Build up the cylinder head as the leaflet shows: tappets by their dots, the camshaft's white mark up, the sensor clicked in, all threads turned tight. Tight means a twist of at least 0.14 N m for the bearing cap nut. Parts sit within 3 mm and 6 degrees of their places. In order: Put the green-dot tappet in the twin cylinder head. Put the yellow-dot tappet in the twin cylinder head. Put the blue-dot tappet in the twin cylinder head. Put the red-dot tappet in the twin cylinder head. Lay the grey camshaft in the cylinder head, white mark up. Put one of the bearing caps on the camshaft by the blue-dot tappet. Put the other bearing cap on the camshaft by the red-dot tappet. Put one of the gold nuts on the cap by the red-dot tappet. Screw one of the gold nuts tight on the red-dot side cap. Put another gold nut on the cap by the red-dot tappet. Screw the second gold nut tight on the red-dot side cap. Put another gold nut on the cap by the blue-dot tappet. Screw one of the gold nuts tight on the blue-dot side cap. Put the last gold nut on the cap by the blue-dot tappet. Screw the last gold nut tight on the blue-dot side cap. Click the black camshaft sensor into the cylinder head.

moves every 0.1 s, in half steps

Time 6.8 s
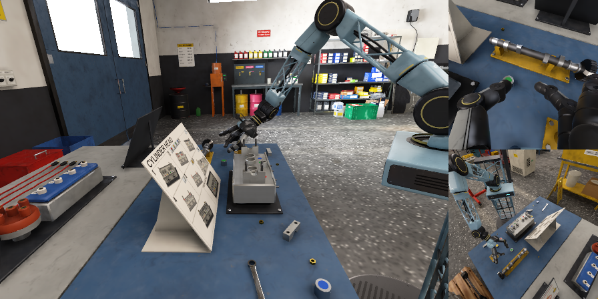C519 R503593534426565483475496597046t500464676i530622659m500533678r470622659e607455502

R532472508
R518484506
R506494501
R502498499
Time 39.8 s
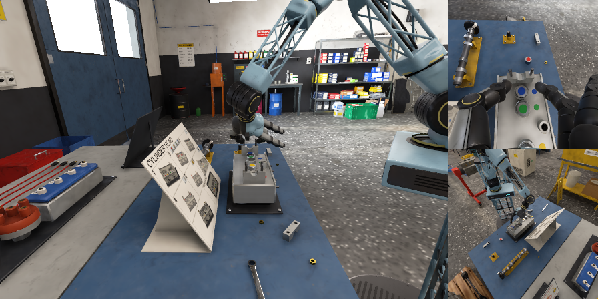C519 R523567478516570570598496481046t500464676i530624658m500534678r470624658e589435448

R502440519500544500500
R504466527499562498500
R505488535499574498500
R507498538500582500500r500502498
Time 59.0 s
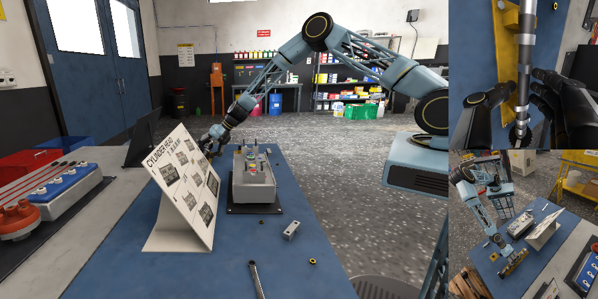C519 R470602532436577503423436504026t500474676i530524678m500523678r470524678e594469504

Rt500505500i500495500m500495500r500495500
Rt500505500i500495500m500495500r500495500
Rt500504499i500498499m500498499r500498499
Rt500512495i500494497m500494497r500494497
Rt500521491i500490496m500490496r500489496
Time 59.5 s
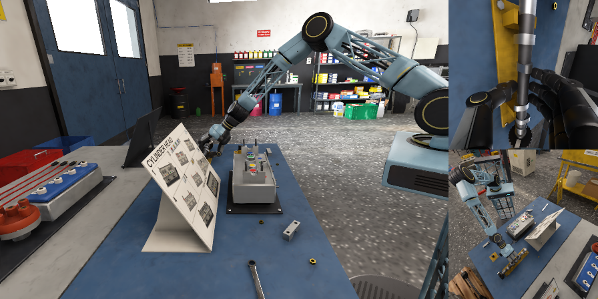C519 R470602532436577503423436504020t500477676i530521678m500521678r470521678e594469504

Rt500522490i500488496m500488496r500488496
Rt500522490i500488496m500488496r500487496
R500500500501500494500
R500500500498500488500m500488496
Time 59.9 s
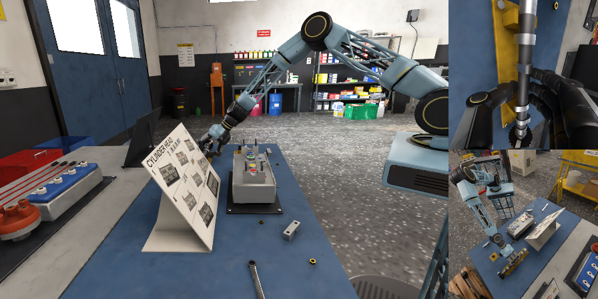C519 R470603532438578503422438504018t500479675i530521677m500520678r470520678e592468502

R499498498499500483500
R497496500498500478500
R497496500500500477500
R497496500501500482500
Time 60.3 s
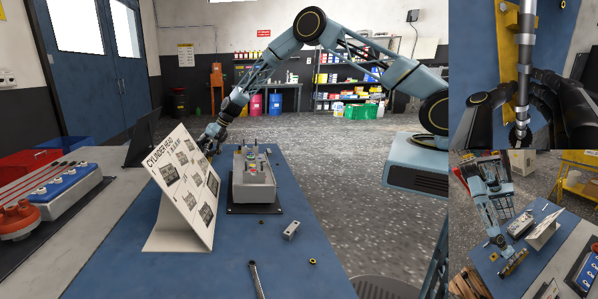C519 R470602532449586502414449505018t500479675i530521677m500520678r470520678e580466487

R499496498501500489500
hold
hold
Rt500519492i500489497m500489496r500489496
Rt500509497i500495499m500495499r500495499
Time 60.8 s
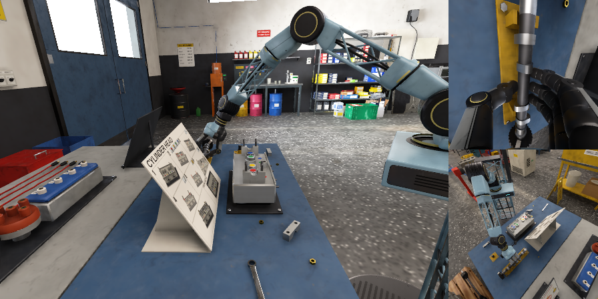C519 R470602532452588502412452505018t500479675i530521678m500520678r470520678e576466482

Rt500499500i500501500m500500501r500500501
Rm500501500r500501500
hold
Rt500500499i500501499m500501499r500501499
Rt500499500i500502500m500502500r500502500
Rt500495500i500506500m500506500r500506500
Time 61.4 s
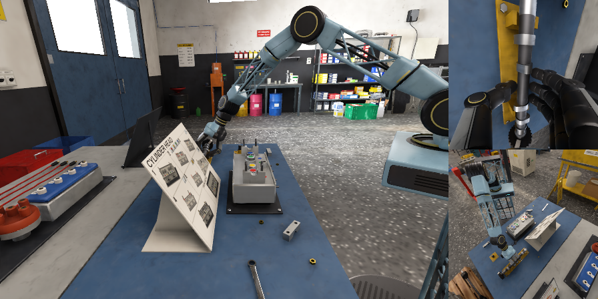C519 R470602532452588502412452504024t500476675i530523677m500523678r470523678e576466482

Rt500492500i500508500m500506500r500507500
Ri500505500m500505500
R501500502t500496500m500503500
hold
hold
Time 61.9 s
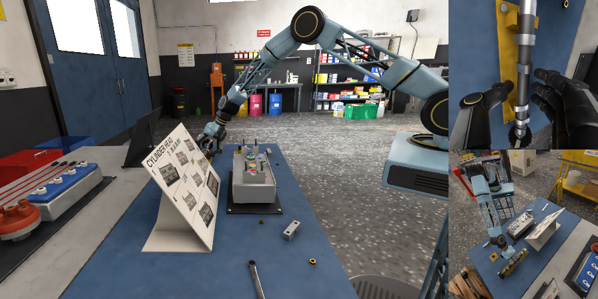C519 R470602532452588502412452504036t500469675i530529678m500529678r470529678e576466482

R503496500
R506490501
R509488508501500507500
R509492518501500517500
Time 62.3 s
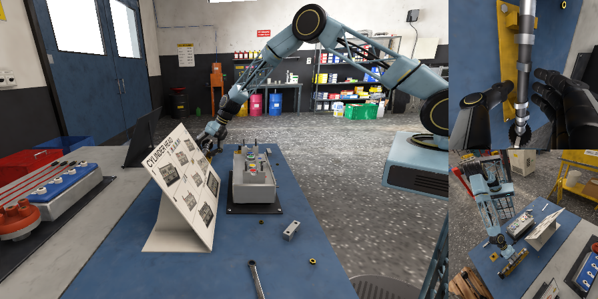C519 R471601533450586503414449504037t500469675i530529678m500529678r470529678e578464483

R511496527500502523500
R511500527499502521500
R505502522501500520500
R502506522501500520500
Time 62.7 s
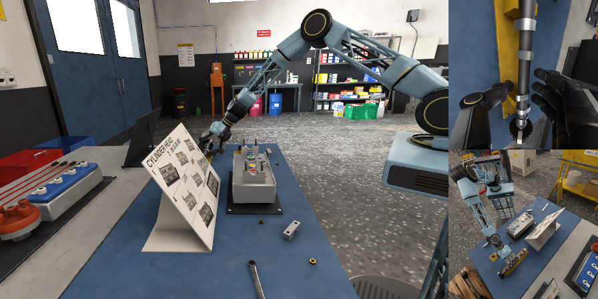C519 R472600537438578504422438504037t500469675i530529678m500529678r470529678e591466499

R504508525501500520500
R504508525501500520500
R498510520501498520500
R489514519501500517500
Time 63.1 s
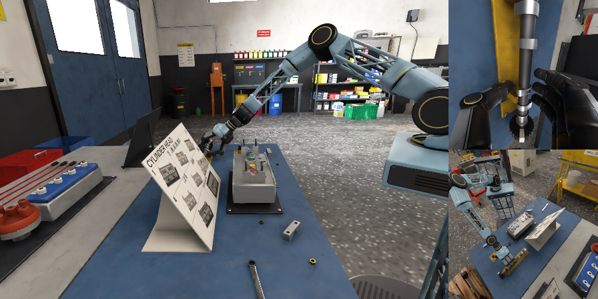C519 R471602542428570504430428504037t500469675i530529678m500529678r470529678e605477518

R490512513
R491508505499500506500
hold
hold
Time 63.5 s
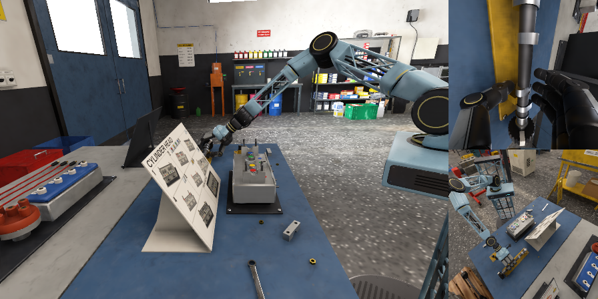C519 R470603543426567504433426504036t500470675i530529678m500529678r470529678e609484524

Rt500499501
hold
Rt500500501m500499500
Rt500503500i500496500m500495500
Rt500506500i500493500m500492500
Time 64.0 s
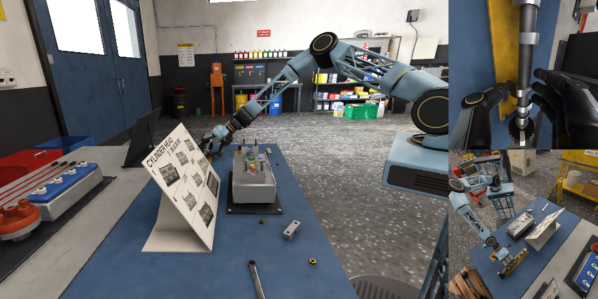C519 R470603543426567504433426504032t500471676i530527678m500527678r470530678e610484524

Rt500505500i500490500m500490500
Rt500504500i500496500m500499500
Rt500504500i500496500m500501499
Rt500503499i500499500m500497499r500498500
Rt500511496i500495498m500490497r500494498
Rt500519492i500490496m500485496r500489497
Rt500522491i500488496m500484496r500488497
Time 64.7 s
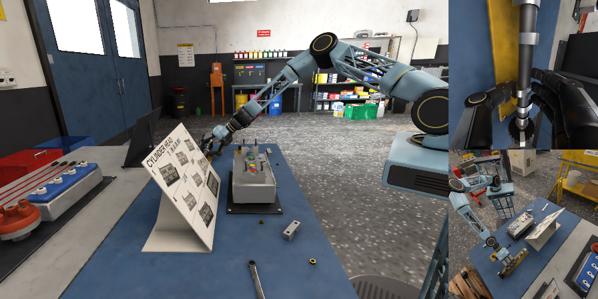C519 R470604543426567504433426504022t500477675i530520677m500523678r470527677e610484524

Rm500485495r500489497
hold
Rt500521491m500485495
R502496499
R502492499
R502486499
R502476499
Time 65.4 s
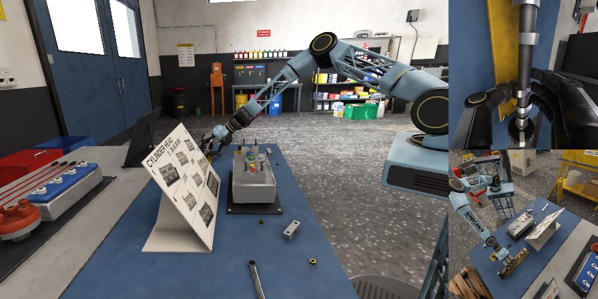C519 R470603543426567504433426504022t500477675i530519677m500522678r470526677e610484524

R503466500
R503456500i500491497m500487496r500493498
R507444497500500497500
R510438490501500494500
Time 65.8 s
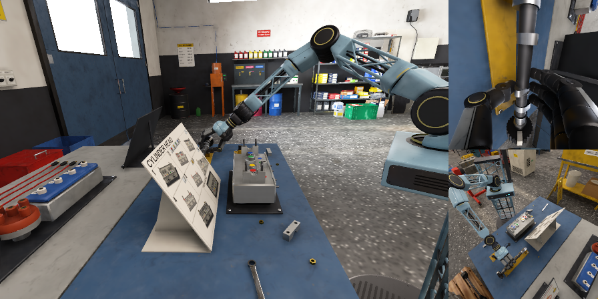C519 R470596543427568504432427504022t500475676i530518677m500520678r470523677e609478520

R512424480501500492500t500524490r500493498
R519416472500500487500
R522404464500500484500e470390393
R527396460501500482500e477392385
